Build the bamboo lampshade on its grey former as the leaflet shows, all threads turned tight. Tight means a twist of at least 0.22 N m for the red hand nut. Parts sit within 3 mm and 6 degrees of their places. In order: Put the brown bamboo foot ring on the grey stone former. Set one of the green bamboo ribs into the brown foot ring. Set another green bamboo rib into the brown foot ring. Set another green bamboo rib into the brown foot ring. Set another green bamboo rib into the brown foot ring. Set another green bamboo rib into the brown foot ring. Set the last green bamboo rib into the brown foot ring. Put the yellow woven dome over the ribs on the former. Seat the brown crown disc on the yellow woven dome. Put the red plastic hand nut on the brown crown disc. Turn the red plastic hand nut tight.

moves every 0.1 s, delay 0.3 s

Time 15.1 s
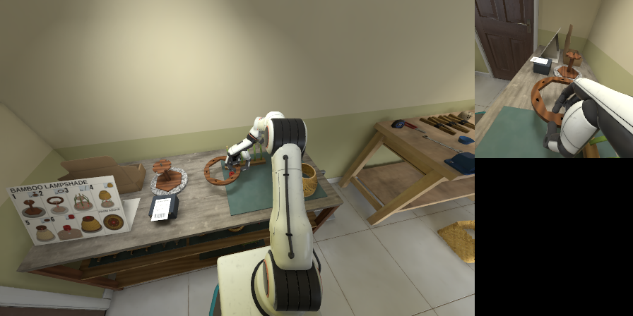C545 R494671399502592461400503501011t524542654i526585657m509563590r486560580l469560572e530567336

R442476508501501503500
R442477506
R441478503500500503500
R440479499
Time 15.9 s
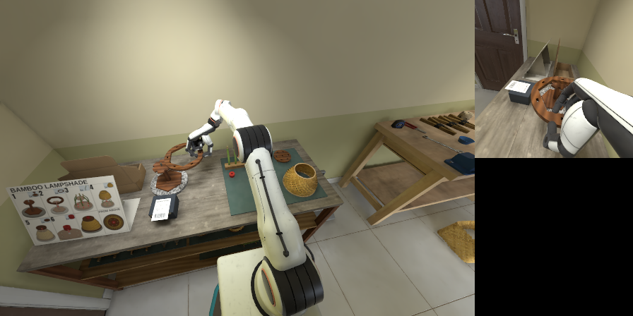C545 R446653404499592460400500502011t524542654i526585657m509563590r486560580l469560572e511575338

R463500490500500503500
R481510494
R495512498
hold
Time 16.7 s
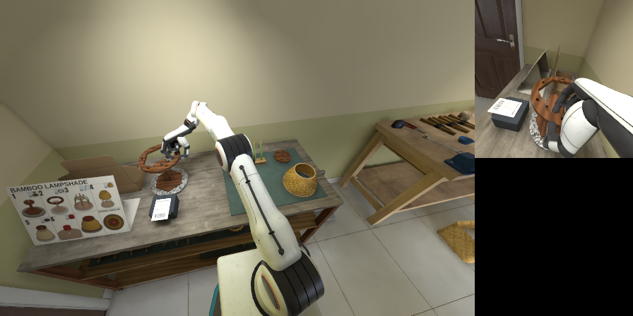C545 R418652399496591459400496500011t524542654i526585657m509563590r486560580l469560572e498583338

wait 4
R502498499
hold
hold
hold
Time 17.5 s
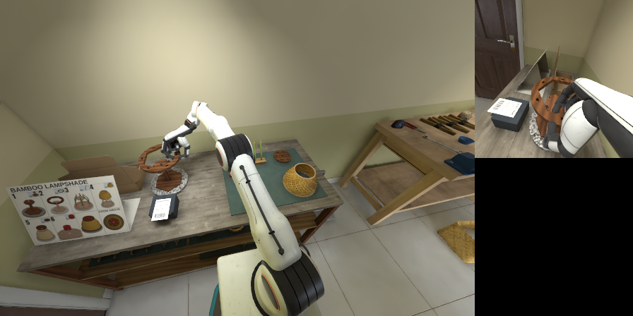C545 R418652399496591459400495500011t524542654i526585657m509563590r486560580l469560572e498583338

R503509499500500498500
R504519499500500495500
R505525499499500492500
R508524499500500490500
R512523499500500493500t503520492m500501499r500501499
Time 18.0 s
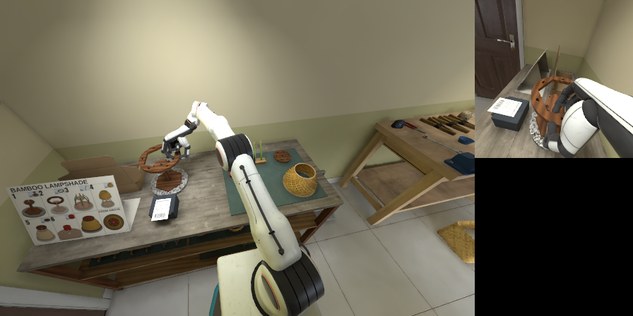C545 R419655399498591459400498500011t524542654i526585657m509563590r486560580l469560572e498585338

R515521499
R517521500501500504500t503519492i502481490
R519523501501500509500
R515526502501500509500
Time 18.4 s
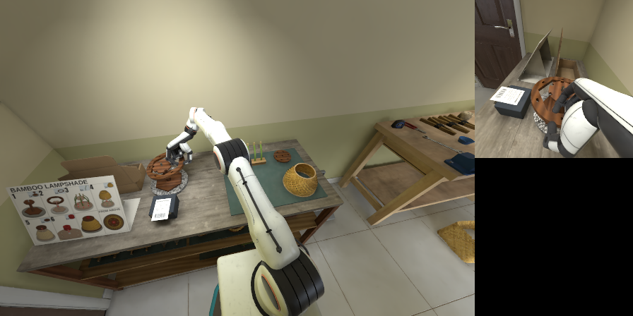C545 R423666399508590458400509500010t524543655i526586657m509564589r486561579l469560572e497589339

R509529502500500507500t502516492i505477487
R504530501500500504500
R502538500500501499500
R498545496
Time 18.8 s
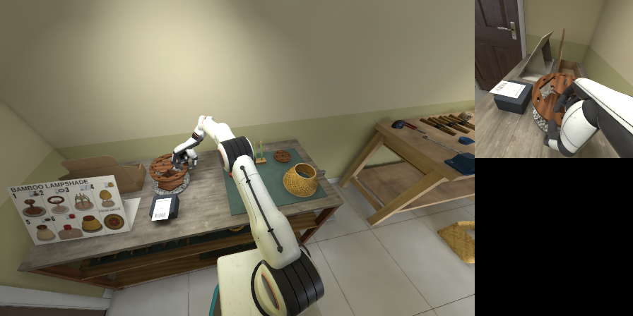C545 R426674399499591459400499500009t525546654i524589659m509564589r486561579l469560572e500588341

R495552494
R498502502500500500500 B500500500
R498494501499500497500t500512495
hold
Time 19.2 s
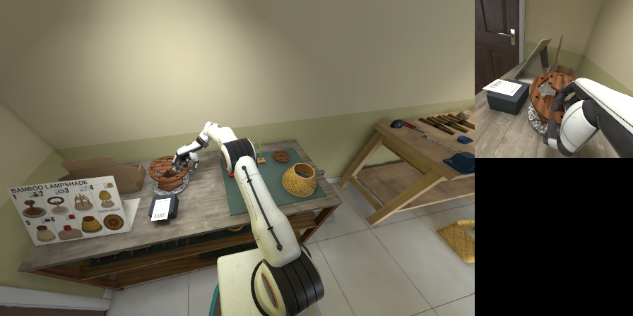C545 R422680403483591462402482501007t527548652i530590659m509564589r486561579l469560572e500593345

R499500496t503515494
hold
hold
R505503496501501493500
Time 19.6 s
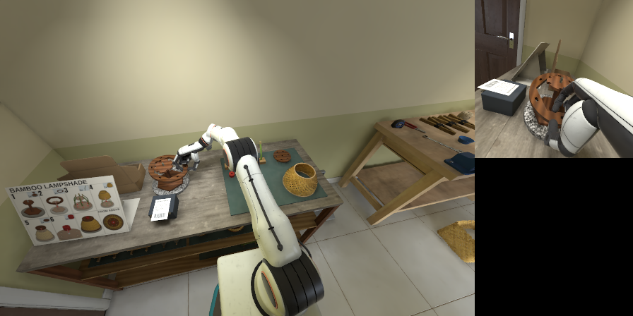C545 R423679403479590462402478501008t524547653i528589660m509564589r486561579l469560572e503590343

R510506494503504491500
R513509493504504488500
R514514492504503486500
R512521492504502487500
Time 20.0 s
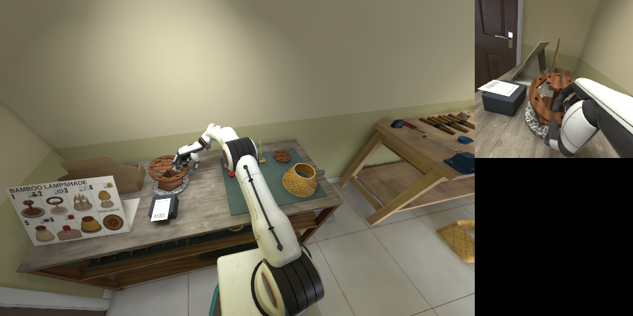C545 R423679402481590462402481503008t523547653i528589660m509564589r486561579l469560572e503589342

R510529491504500487500t502510495
R506538491502498487500t501504499
R502545491t500499501i502468483
R499547490t500499501
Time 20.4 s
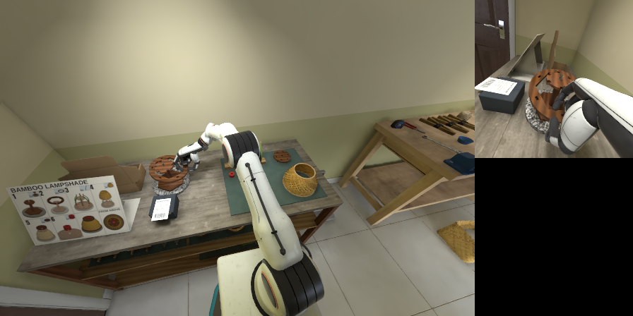C545 R425679402485593467401488511002t525557649i528595661m509564589r486561579l469560572e503580339

R497547486
R498540481i491468482
Rt500504499i492480490
Rt501505500i497493499m500501497r500502497l500501498
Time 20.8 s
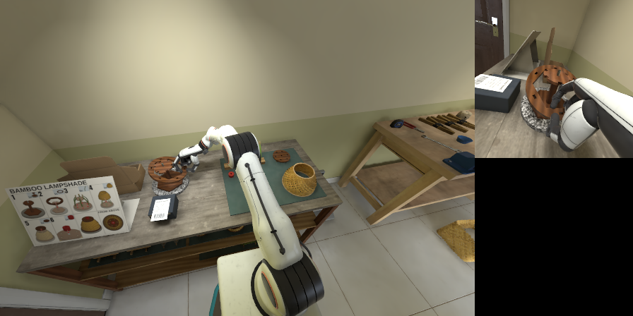C545 R423684404481593467402485515000t526560648i538597663m509564589r486561579l469560572e502583340

Rt500493506i498506506m500497516r500496514l501496512
Rt500497505i499503505m500497518r500496515l501495513
Rt500499504i499502503
R501499499500500500500t500496501i499508500m500500503r500500503l501500503
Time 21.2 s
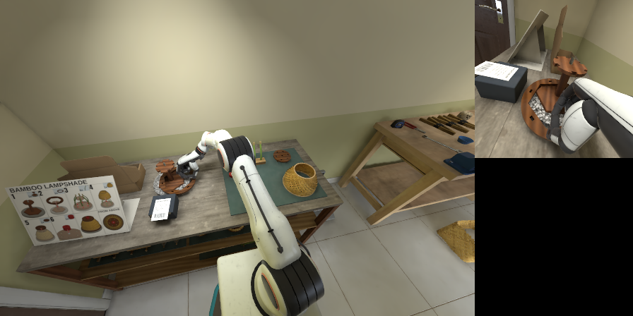C545 R424694399495594467401498510000t524557650i528572652m509565588r486561579l469560572e499586340

R502499500500499501500t500491500i498513499m500501501r500500501
R503499501499497501500t500485502i497517500
R504499502499494501500t500484501i498517500
R505500503499492502500
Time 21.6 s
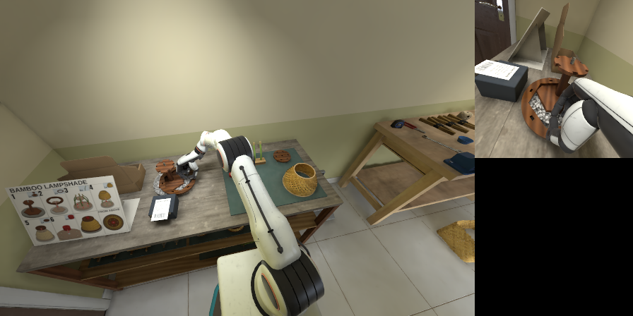C545 R424695399496595468400499509000t524554655i527577657m509561605r486557593l469555584e499586340

R507500503498491502500
R507500504497490502500t500499499i500501500
R507499504497489502500
R507500504497489502500
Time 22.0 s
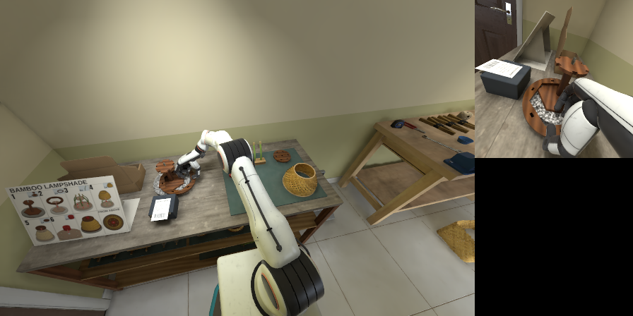C545 R425694400497594467400497501023t524536656i524598657m509562606r486557594l470556584e499591342

R506500503498491502500i500499500
R505500502498492501500
R504499501498494501500
R504501500499497501500
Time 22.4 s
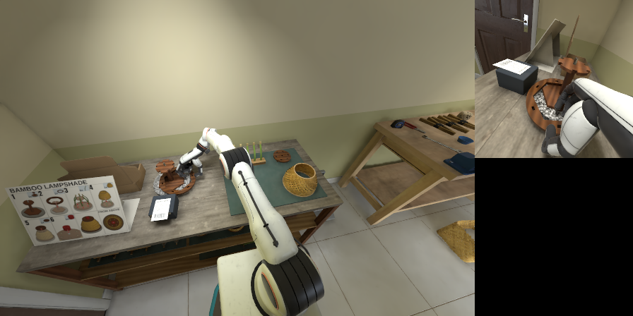C545 R428694402500593463401494485025t524535655i524600656m509562606r486557594l470556584e499605346

R503502499499498500500
R502505498
R501509497
R501508498
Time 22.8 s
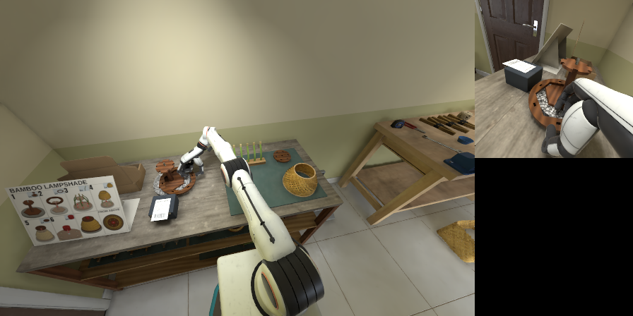C545 R430695403502592462403492477024t524535655i524599656m509562606r486557594l470556584e499618347

R501508498
R502507498
R502505498
R501504499
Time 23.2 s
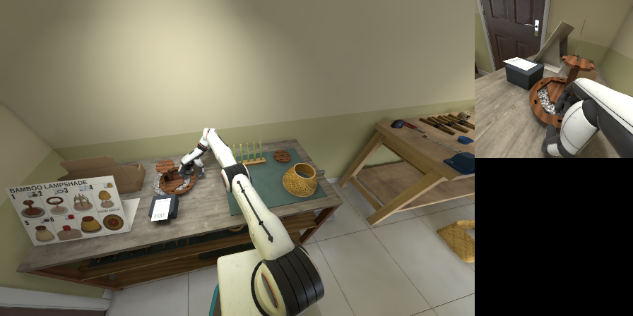C545 R430698403502592461403492476024t524535655i524599656m509562606r486557594l470556584e499627347

R501501499e501503499
Re501498500
hold
Ri499500500
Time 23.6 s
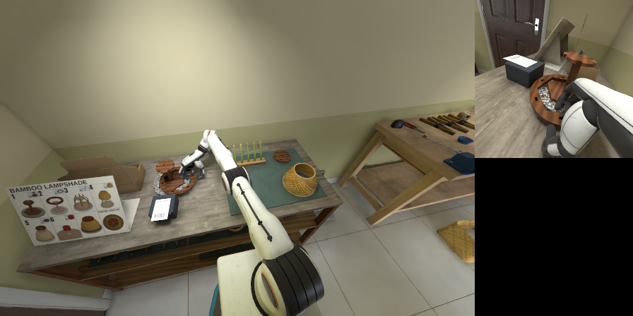C545 R430701403502592461403492476024t524535655i524598656m509562606r486557594l470556584e499631347

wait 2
Rt500504500i500497500
Rt500505500i500495500
Rt500505500
Ri500495500
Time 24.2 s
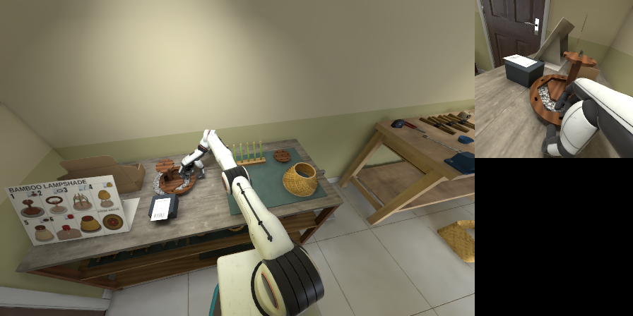C545 R430700403502592461403492476024t524535655i524598656m509562606r486557594l470556584e499629347

Rt500502500i500495500
Rt500497500i501495500
Ri501495501
Ri501495501
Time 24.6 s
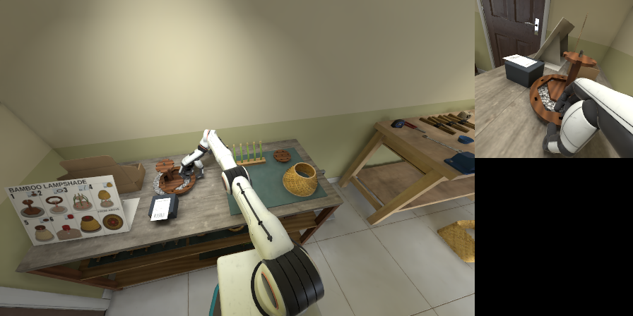C545 R430700403502592461403492476017t524540655i524594656m509562606r486557594l470556584e499629347

Ri500495500
Ri500494500
Rt500506499i500497498m500500499
Rt501512497i501493496m500500496r500500497l500500497
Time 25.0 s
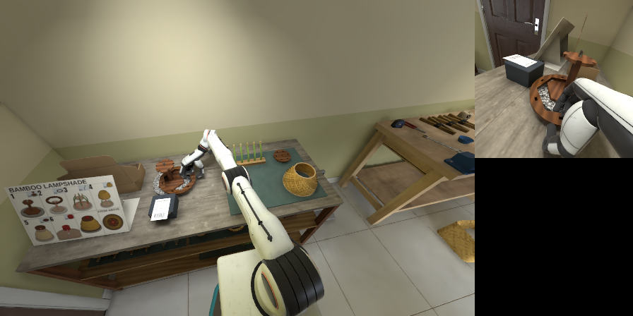C545 R430700403502592461403492476017t524537655i525589657m509562606r486557594l470556584e499629347

Rt502519494i503487492m500499495r500500496l501500496
Rt501515495i502487494m500500495r500500496
R501498499t502515494i503486493m500500495r500500496l501501496
R500492498500501500500t502517493i503484491m500500496r500500496
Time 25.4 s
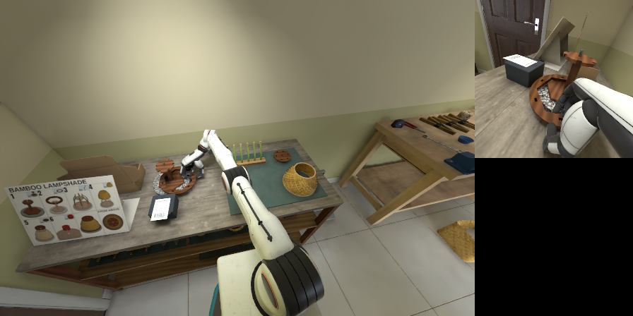C545 R430700403502592461403492476012t524540654i525585656m509562603r486557592l470556583e499630347

R500488498500502500500t502519492i503482490m500500496r500501496l501501497
R498488497500505499500i503482490m500500496r500501496l500501497
R497492497500507499500t501518493m500500496r500501496l500501497
R495494497500507499500m500500496r500501496l500501497
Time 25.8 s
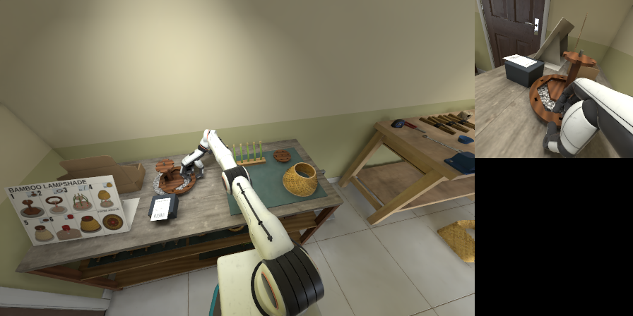C545 R430699403502592461403492476011t525542654i526586656m509562598r486557587l470557579e499627347

R496495497500507500500m500501496r499501497l500501497
R496496497499508500500
R496495497499508500500m500502498r499502498l500501498
R496496497500506500500
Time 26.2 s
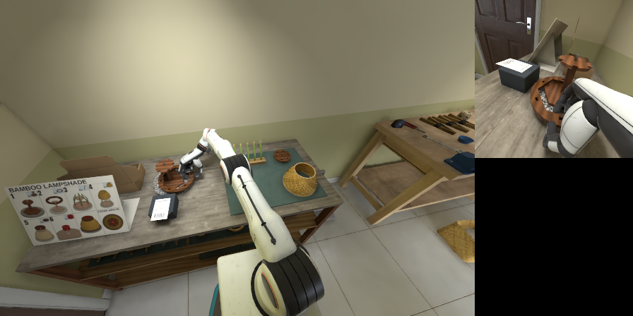C545 R428696402500592460401494485011t525542654i525586657m509562593r486558583l470558575e499612346

R498496497500505500500
R500497498
hold
hold
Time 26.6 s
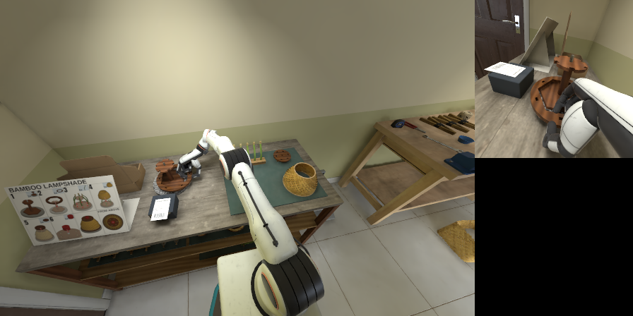C545 R426695401497591459400495496012t525542654i525586657m509564589r485560580l469559572e499603345

hold
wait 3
R496501499502498501500
R491503499502497501500
R489503497501497500500
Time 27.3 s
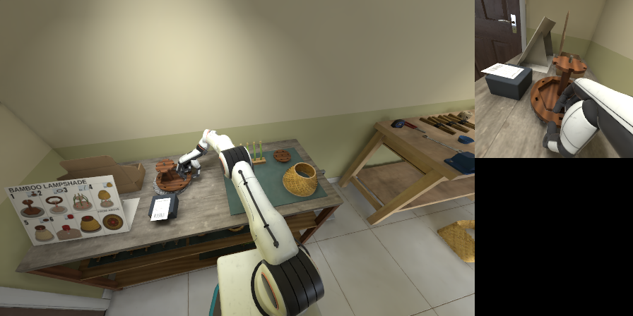C545 R425695401496591459400495498012t525542654i525586657m509564589r485560580l469559572e499601345

R491502497501499499500
R493501497
R495499498501500499500
R498499499500500498500
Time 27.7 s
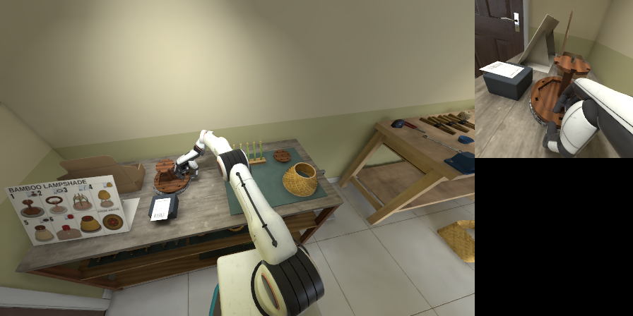C545 R421696400498592460400495494012t525542654i525586657m509564589r485560580l469559572e497605345

R500499499500500498500
hold
R503499499
R503501499t500518493i504481489r500501499
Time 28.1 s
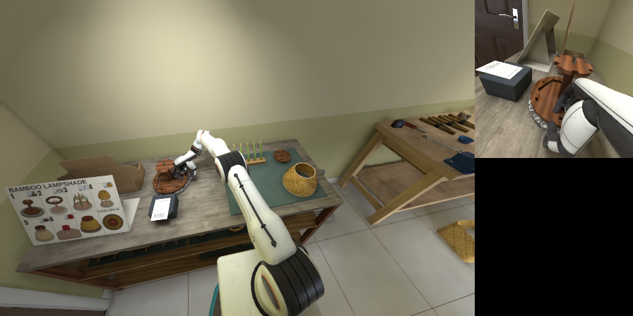C545 R420697400501592461400499495012t525542654i525586657m509564589r485560580l469559572e495606344

R503501500500500501500
R502502500500500502500
hold
R502502499
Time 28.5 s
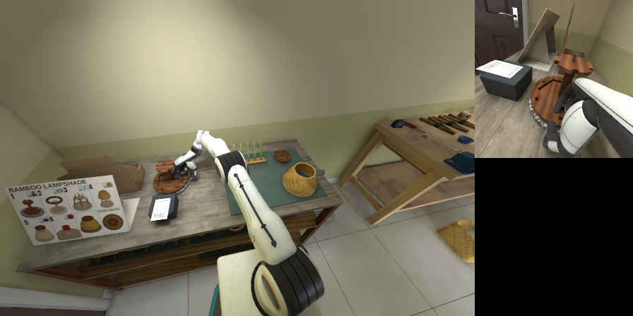C545 R420698400501592461400499495012t525542654i526586657m509564589r486561579l469559572e495606344

hold
hold
Rt499509497i501490496
Rt500499500i500499500
Ri500501500
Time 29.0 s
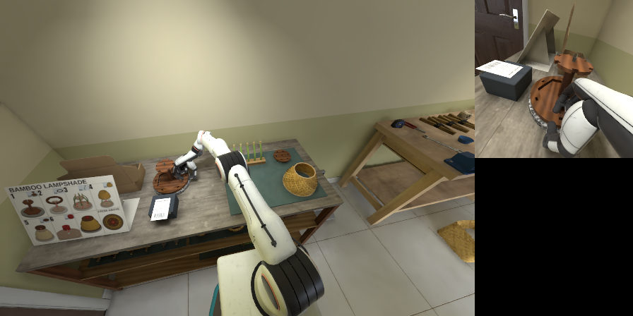C545 R420698400500592461400498495012t525542654i526586656m509564589r486561579l469559572e495606344

Rt500498500i500502500
R501502499t500499500i500503501
Rt500498500i500504501
Rt499494500i498512501m500498506r500500504l501498505
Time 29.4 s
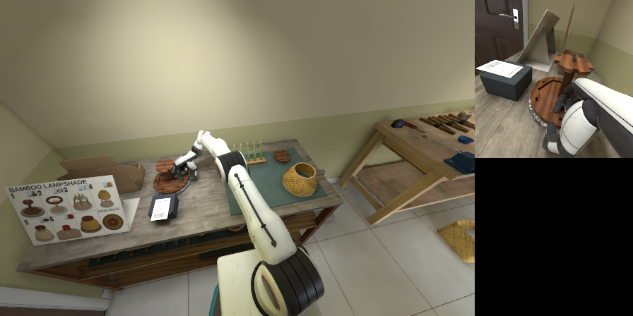C545 R420698400500592461400497495014t525540654i526586656m509564589r486561579l469559572e495606344

Rt499495500i497515501m500499508r500498505l500498504
Rt499499500i496515501m500500508r500497510l501497508
Ri497512502m499500508l500499505
R500499498500500502500m499499507r500500505
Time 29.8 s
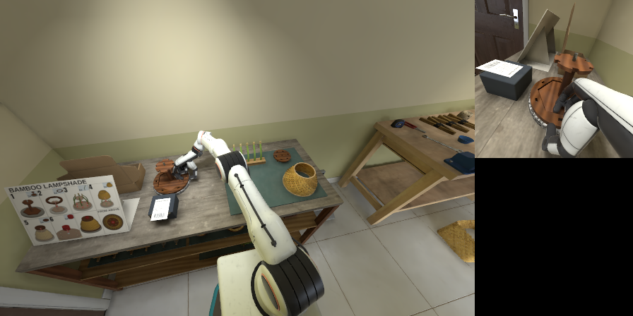C545 R420698400500592461400497495019t524536654i526591655m509563593r486560582l469558574e495607344

R501497498500500506500i498509503m500499506r500500503l501500502
R503493499500500508500i498507503r500500503l501500502
R505490500500500507500l501500502
R510488502500500506500i500497500m500500501r500499502l500500503
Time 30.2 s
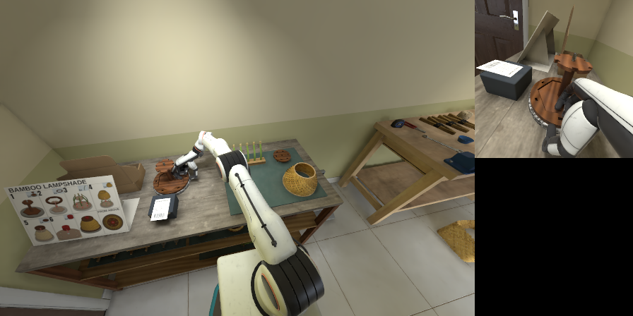C545 R420698400495592461400493495024t524536654i523601656m509562604r486558590l469556581e496605345

R516489502500500504500i501493499
R520485504i501493499
R523479506
R526480508499499500500
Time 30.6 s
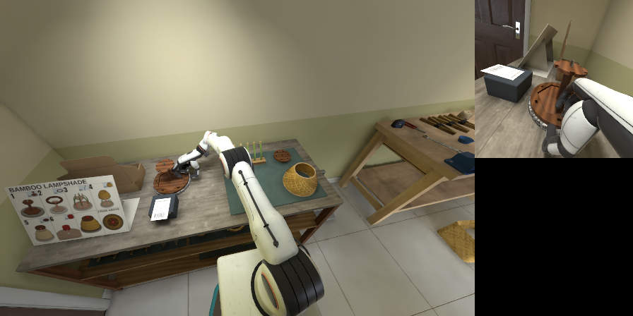C545 R423694401488591461401484495025t524536654i523603657m509562605r486557593l469556584e499602345

R530490510i500499500
R525498509
R512500504
R503499500500500500500
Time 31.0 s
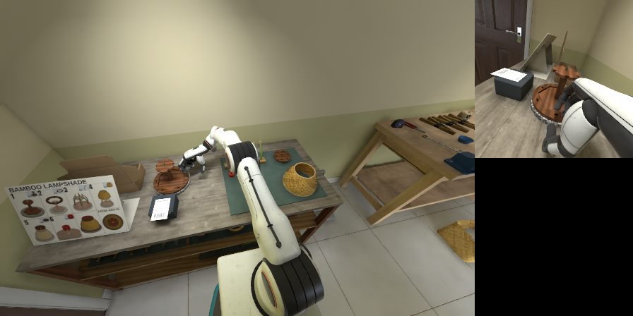C545 R433687404486591461402483495022t524536654i524598657m509562605r486557594l469556584e504596346

hold
R501499499
hold
hold
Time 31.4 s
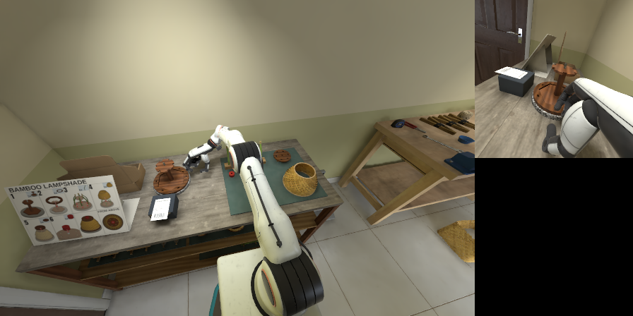C545 R437687406486591461402483495022t524537654i524597657m509562605r486557594l469556584e507597347

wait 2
Rt501497505i499505507
Rt500483517i497521518
Rt500466522i498539520
Rt501457515i500538512
Rt499466504i501527501
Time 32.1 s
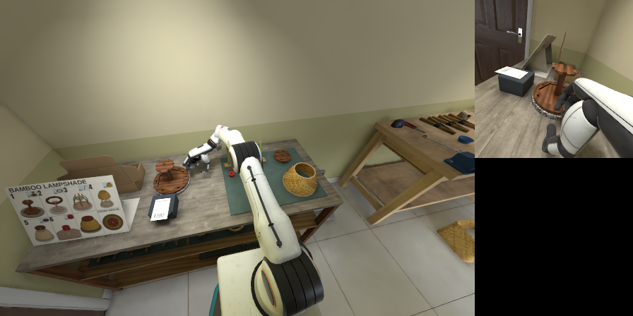C545 R437687406486591461402483495026t524534658i523601662m509562606r486557594l469556584e507597347

Rt497482498
hold
Rt498498499
Ri500501500
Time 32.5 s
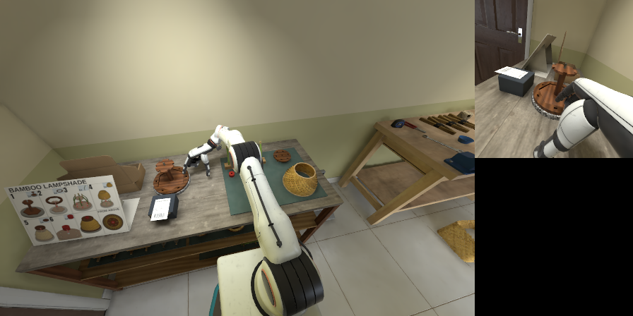C545 R437687406486591461402483495091t524491677i522644678m509562606r486557594l469556584e507597347

R503497500499501499500t500502501i500498501
R511490502497505495500t500508502i500492502
R520481506494510491500t500514501i500488501
R528474508492516487500t500512501i500489501
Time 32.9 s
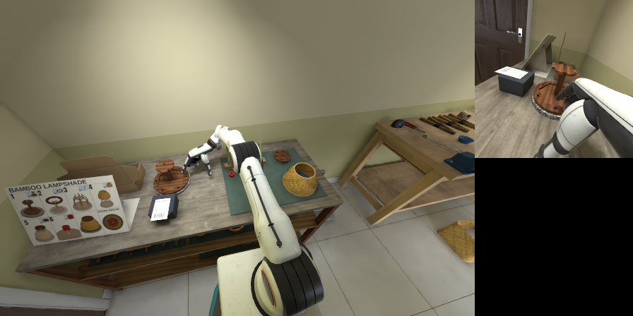C545 R437687406486591461402483495099t521485675i522648676m509562606r486557594l469556584e507597347

R533471509492519484500t500508500i500489500
R535469509492520482500t500504500i500488500
R535469510492521482500i500489500
R535471510494521483500t500502498i500489500
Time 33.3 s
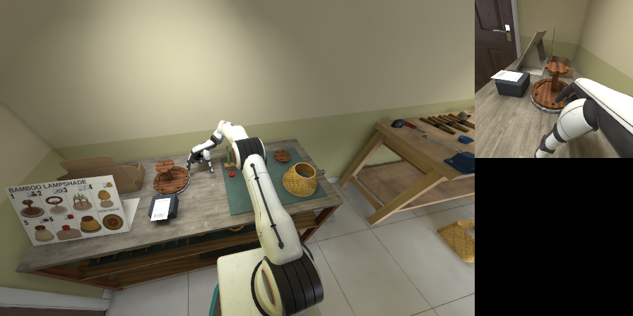C545 R445680408491589455401496511081t521496676i522635678m509562606r486557594l469556584e511590345

R536472510495522483500t500508500i500489500
R534475509495522483500t500512500i500489500
R534477509496523483500t500512500i500489500
R534479510498523483500t500510500i500488500
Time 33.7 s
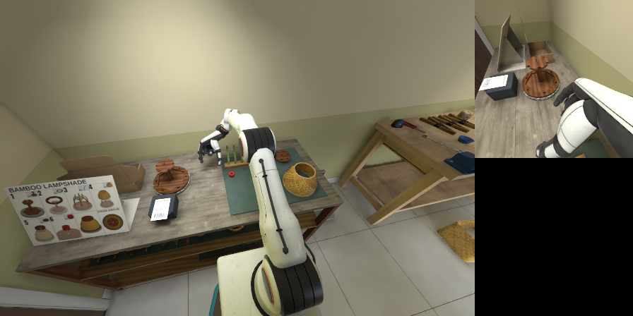C545 R461667412497584446412524542069t521501677i522621678m509562606r486557594l469556584e516577341

R533480511499523483500t500511500i500487500
R532483512499523484500t500511500i500487500
R533486513500523484500t500511500i500487500
R533488514501523484500t500511500i500488500
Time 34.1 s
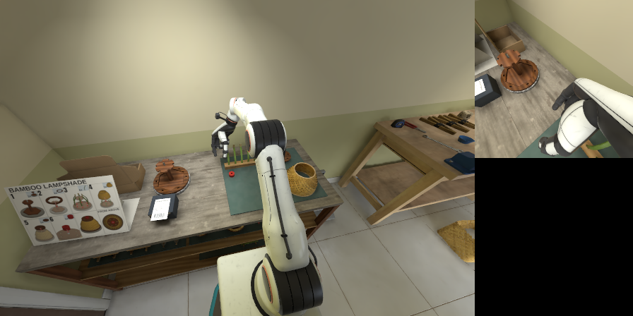C545 R476657416497581442441546567048t521515677i522607678m509562606r486557594l469556584e520568335

R531490514502523484500t500511500i500493500
R530493515502523484500t500512500i500495500
R530495516503524484500t500512500
R530498517504524485500t500512500
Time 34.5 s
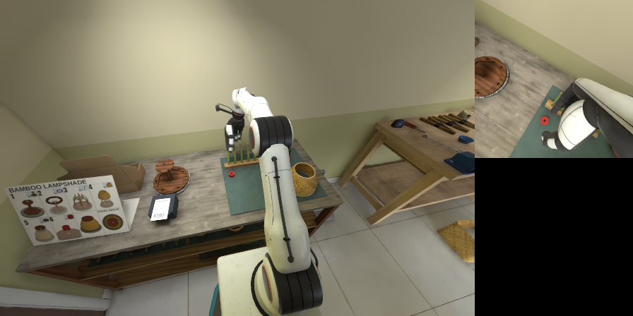C545 R490651423493582443482555581027t521528677i522590679m509562606r486557594l469556584e522563332

R530500516505524485500t500506498i501492497m500500499r500501499l501500499
R529501516505524485500t500501500i500500499m499500500r500501500l501499500
R529502516506524485500t500501500
R529503516507524486500r500500501
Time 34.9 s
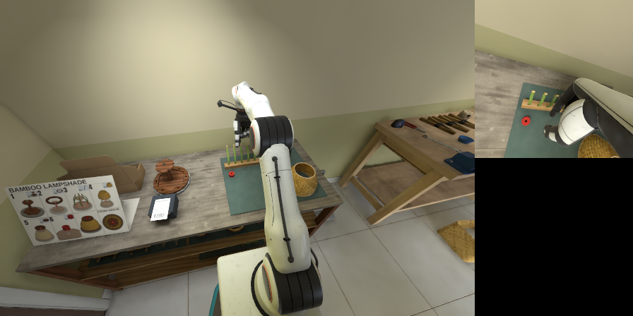C545 R503649430490586450525551582009t522543677i522586679m509562606r486557594l469556584e522564333

R528504515508524487500
R528504515509524487500t500501500m501500500
R528506513510523487500
R528506513511523487500
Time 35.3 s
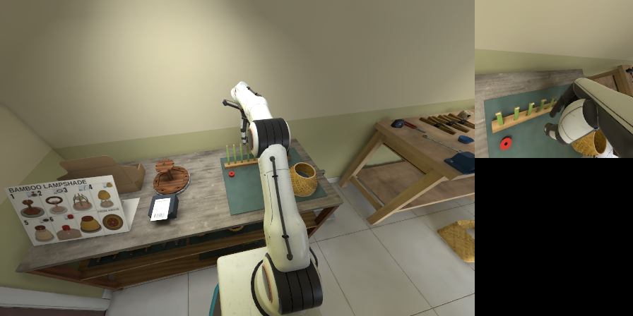C545 R516650439491592462564535569006t522546677i522584677m508562606r486557594l470555585e522567336

R528506511511523487500
R526509509511520489500
R522513506510516491500
R514517502506510494500
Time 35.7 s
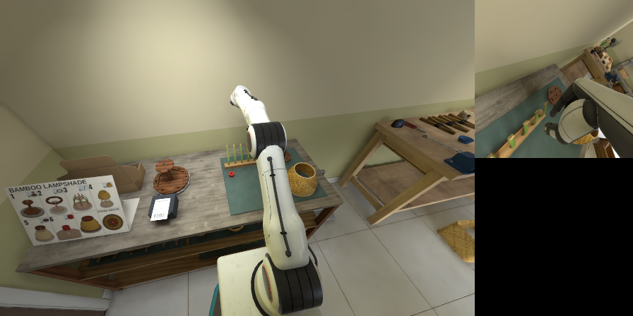C545 R529652446496598479589513543006t522547677i522585678m509562606r486557594l470555585e521573339

R505518499
R500512498
hold
R500499499
